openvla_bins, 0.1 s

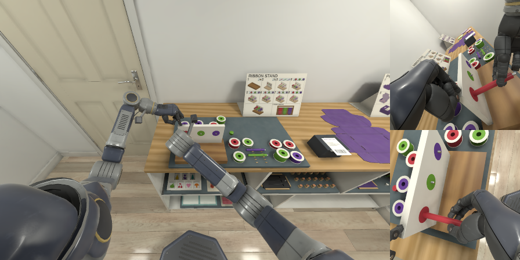R -46 69 636, -46 -2 89, 80 42 43, 7, tips 15 35 123, 24 58 125, 6 56 125, -10 40 64, -21 39 58. L -78 -30 656, 44 60 67, -89 37 25, 0, tips 21 -44 80, 17 -51 125, 6 -44 74, -10 -40 66, -22 -39 60. Base. Head 14 45. Camera 629, 0 -70 -71

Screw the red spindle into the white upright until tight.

128 128 128 128 117 139 0 128 128 128 128 128 128 128 128 128 128 128 127 128 129 127 128 128 128 128 128 128 0 128 128 128 128 128 128 128 128 128 128 128 128 128 128 128 128 128 128 128 128
